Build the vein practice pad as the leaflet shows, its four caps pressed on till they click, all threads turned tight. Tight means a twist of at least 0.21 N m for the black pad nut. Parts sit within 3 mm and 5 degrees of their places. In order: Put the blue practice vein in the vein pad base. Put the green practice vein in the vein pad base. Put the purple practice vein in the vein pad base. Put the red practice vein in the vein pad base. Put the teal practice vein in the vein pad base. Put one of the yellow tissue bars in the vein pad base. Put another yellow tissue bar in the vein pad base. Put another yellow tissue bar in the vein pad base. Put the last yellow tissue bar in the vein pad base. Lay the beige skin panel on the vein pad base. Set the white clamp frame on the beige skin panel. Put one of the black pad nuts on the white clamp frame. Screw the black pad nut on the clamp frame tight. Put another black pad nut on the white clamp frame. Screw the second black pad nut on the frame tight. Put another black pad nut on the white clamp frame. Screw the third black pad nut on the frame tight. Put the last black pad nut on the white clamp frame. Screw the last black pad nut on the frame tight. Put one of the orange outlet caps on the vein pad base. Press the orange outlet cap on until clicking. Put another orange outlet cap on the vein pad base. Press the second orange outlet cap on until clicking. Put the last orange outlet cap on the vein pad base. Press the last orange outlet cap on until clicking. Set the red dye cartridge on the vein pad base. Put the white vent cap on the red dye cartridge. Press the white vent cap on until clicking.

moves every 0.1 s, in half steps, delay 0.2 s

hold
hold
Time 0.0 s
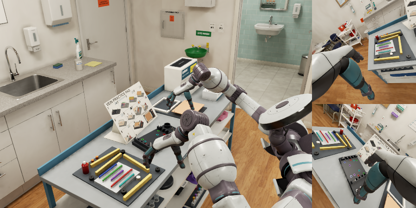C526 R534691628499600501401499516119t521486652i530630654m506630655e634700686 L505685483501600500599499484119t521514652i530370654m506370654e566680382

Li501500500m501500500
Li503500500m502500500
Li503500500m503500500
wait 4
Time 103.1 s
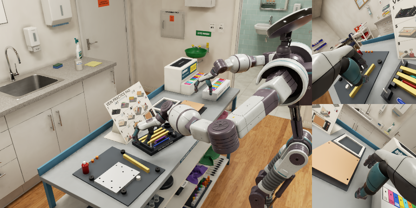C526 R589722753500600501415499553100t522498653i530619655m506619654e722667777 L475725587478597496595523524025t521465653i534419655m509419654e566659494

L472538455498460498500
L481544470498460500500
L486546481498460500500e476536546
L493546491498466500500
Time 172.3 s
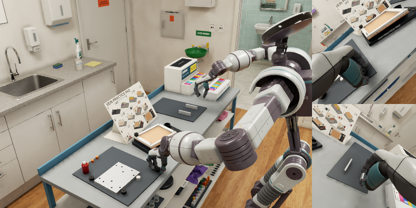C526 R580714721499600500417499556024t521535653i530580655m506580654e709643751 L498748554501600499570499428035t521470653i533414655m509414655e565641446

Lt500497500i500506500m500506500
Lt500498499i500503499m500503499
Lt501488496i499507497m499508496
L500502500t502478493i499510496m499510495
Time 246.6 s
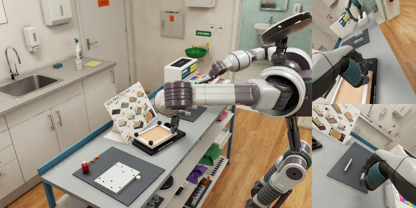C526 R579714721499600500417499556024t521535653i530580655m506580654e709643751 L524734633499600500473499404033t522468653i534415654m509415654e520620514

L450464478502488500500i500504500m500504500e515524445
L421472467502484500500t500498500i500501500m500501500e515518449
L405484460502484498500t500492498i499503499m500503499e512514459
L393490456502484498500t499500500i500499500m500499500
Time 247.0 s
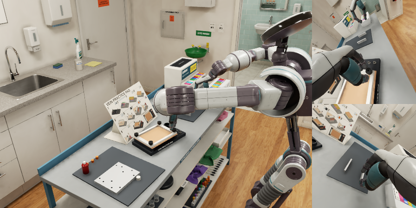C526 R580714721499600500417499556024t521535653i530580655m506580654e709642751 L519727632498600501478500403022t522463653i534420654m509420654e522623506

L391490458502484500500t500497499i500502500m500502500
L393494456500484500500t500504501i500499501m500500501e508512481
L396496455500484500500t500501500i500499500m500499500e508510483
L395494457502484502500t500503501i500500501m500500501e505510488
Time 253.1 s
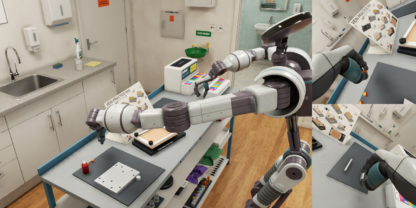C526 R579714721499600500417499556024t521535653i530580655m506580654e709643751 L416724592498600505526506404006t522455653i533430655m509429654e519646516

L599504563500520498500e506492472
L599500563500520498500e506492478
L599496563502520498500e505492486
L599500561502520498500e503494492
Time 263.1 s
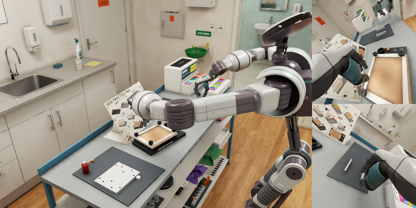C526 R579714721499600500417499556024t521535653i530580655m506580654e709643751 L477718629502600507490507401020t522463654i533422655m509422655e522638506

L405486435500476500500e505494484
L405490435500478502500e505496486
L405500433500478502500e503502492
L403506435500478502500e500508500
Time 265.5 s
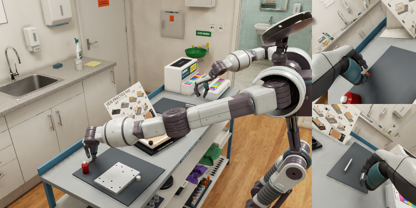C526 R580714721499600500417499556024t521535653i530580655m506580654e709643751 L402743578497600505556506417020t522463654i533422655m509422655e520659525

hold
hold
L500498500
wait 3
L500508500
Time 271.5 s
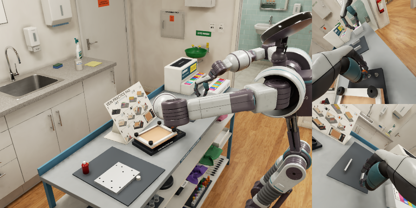C526 R579714721499600500417499556024t521535653i530580655m506580654e709643751 L530737651503600505457506410005t521454653i534429655m508428654e518644521

L500500500500502500500
L500502500
L500500500500500500500
hold
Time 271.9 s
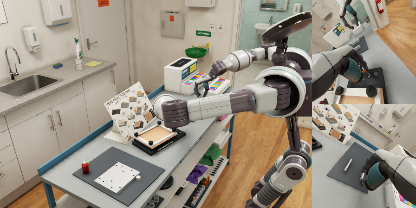C526 R580714721499600500417499556024t521535653i530580655m506580654e709643751 L530737651503600505456506410005t521454653i534429655m508428654e518645521

hold
hold
L498506498502500498500
L496510498
L496510498502500498500
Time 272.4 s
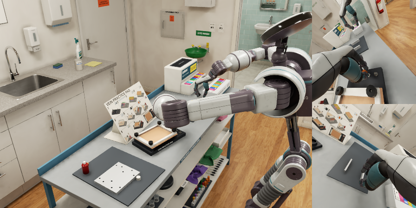C526 R579714721499600500417499556024t521535653i530580655m506580654e709643751 L530737651503600505456506410005t521454653i534429655m508428654e518645521

L498506500
L500508498
L502510500
L500510500
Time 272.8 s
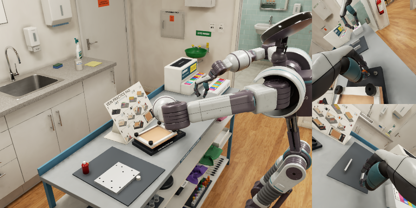C526 R579714721499600500417499556024t521535653i530580655m506580654e709643751 L529739650504600507456508410005t521454653i534429655m508428654e519647520

L500510500
hold
L500502500
hold
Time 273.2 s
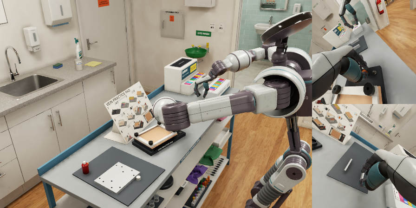C526 R580714721499600500417499556024t521535653i530580655m506580654e709643751 L529741650504600507456508410005t521454653i534429655m508428654e519648520

hold
L500506500e500496502
L500510500t500494498i499504499m500503499
L500508500t500498500i500501500m500501500
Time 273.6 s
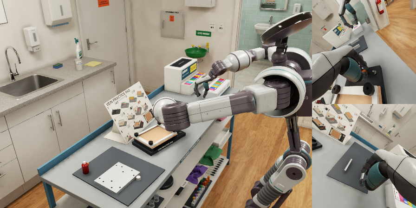C526 R580714721499600500417499556024t521535653i530580655m506580654e709643751 L529741650504600507456508410005t522454653i534429655m508428654e519648520

L500504500t500501500i500499500m500499500
hold
Li500499500m500499500
Lt500501500i500499500m500499500
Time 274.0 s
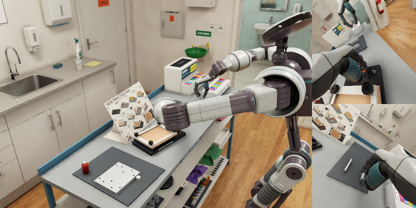C526 R580714721499600500417499556024t521535653i530580655m506580654e709643751 L529742650504600507456508410007t521455654i534428655m508428655e519648521

Lt500503500i500497500m500497500
Lt500504500i500496500m500496500
hold
Li500499500m500499500
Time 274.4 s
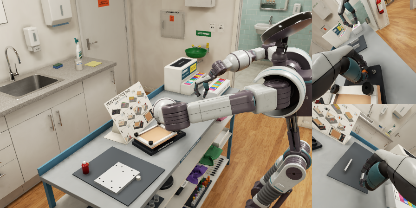C526 R579714721499600500417499556024t521535653i530580655m506580654e709643751 L529742650504600507456508410010t521457653i534426655m508426655e519648521

L500498500m500501500
L500490500
L500480502
L501474506m501500500
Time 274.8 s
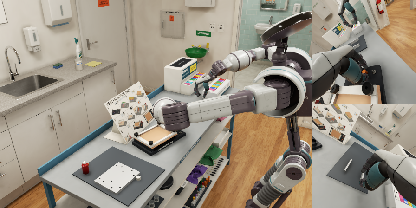C526 R579714721499600500417499556024t521535653i530580655m506580654e709643751 L529742650504600507456508410016t521460653i534424655m508423655e519648521

L503478510
L505486516
L506496523498500502500
L508502525e493490530
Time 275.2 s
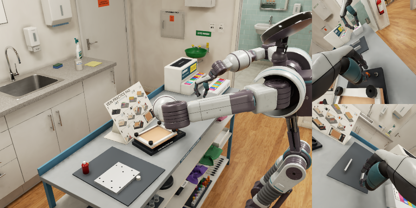C526 R580714721499600500417499556024t521535653i530580655m506580654e709642751 L530738652504600507456508410016t521460653i534424655m509424655e518647521

L506504523
L503506512
L502510504
L502514500
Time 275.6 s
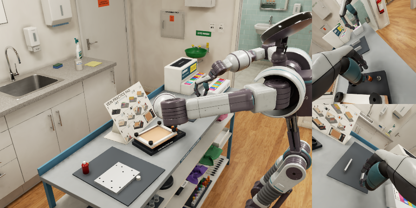C526 R580714721499600500417499556024t521535653i530580655m506580654e709643751 L531738656503600506456507410016t521460653i534424655m509424655e517645526

L500518498t500501500
L500524500
L502530500
L502534500
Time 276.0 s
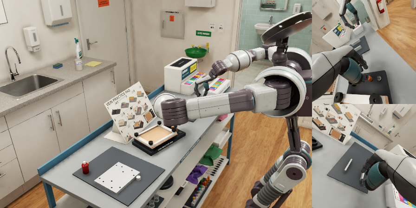C526 R580714721499600500417499556024t521535653i530580655m506580654e709643751 L531739656503600506456506410014t521458653i534424655m509424655e517646526

L500536500t500503501
L500538500
Lt500504502
L502528500
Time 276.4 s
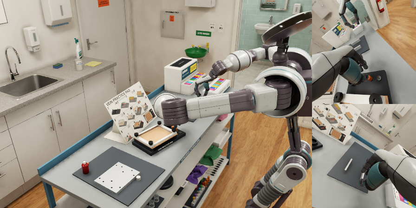C526 R580714721499600500417499556024t521535653i530580655m506580654e709643751 L531739656502600505457506410014t521458652i534424655m509424655e517646527

L502518500t500505502
L500508500e501504494
L500500498t501505502
L500494498502500498500t501505501
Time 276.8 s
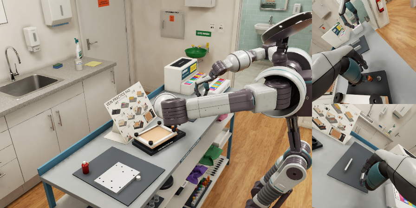C526 R580714721499600500417499556024t521535653i530580655m506580654e709643751 L531739656502600504456505410015t521459653i534424655m509424655e517646527

L500488498
Lt500501500
L502496500t500497499
L502502500
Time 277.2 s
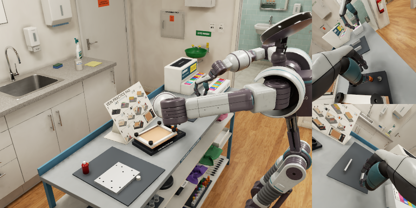C526 R579713721499600500417499556024t521535653i530580655m506580654e709643751 L531737656503600505456506410020t522464654i534424655m509424655e517645527

hold
Lt499499500
hold
hold
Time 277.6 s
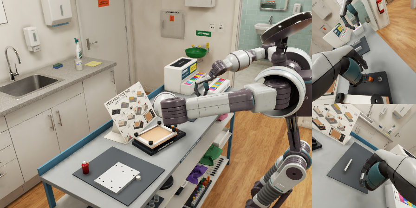C526 R579714721499600500417499556024t521535653i530580655m506580654e709643751 L531737656503600505456506410017t522461653i534424655m509424655e517645526

L500484500t500501500i500498500m500498500
L496466498500498500500
L479456486500490500500
L456462470500484500500t500501500e505470460
L432472454500478500500e509476447
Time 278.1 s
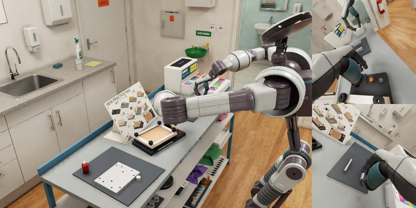C526 R579714721499600500417499556024t521535653i530580655m506580654e709643751 L531734656503600505457506410019t521461654i534422655m509422655e517643525

L415482444500478500500e511484443
L407492440500478500500e513494441
L405492439500478500500e515496445
L405492439500476500500e514498451
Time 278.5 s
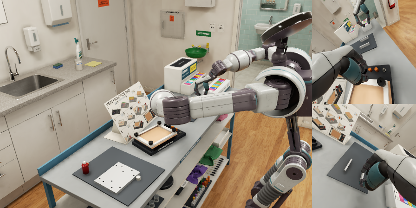C526 R580714721499600500417499556024t521535653i530580655m506580654e709643751 L516727647502600506471506405020t521462654i534422655m509422655e519639516

L405494439500476500500e514498455
L405496439500476500500e514498459
L403492439500478500500e513498463
L405492439500478502500e513498467
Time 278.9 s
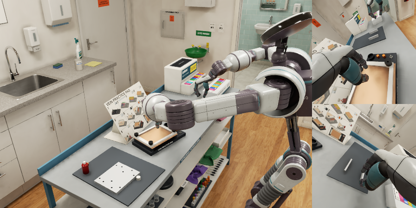C526 R580714721499600500417499556024t521535653i530580655m506580654e709643751 L497726635502600507487507401020t521462654i534422655m509422655e522638505

L407494440500478502500e510498473
L407494440498476502500e510498477
L405494439498476500500e508500481
L405496439500478500500e505500486
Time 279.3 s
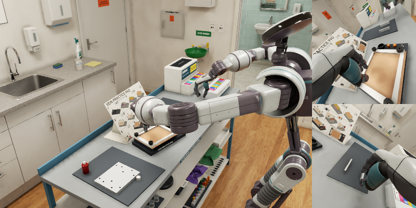C526 R579714721499600500417499556024t521535653i530580655m506580654e709643751 L478724622500600507502507400020t521462654i534422655m509422655e524638498

L405500437500478500500
L403500439500478502500
L405502439500476502500
L407508440500476502500e498504504
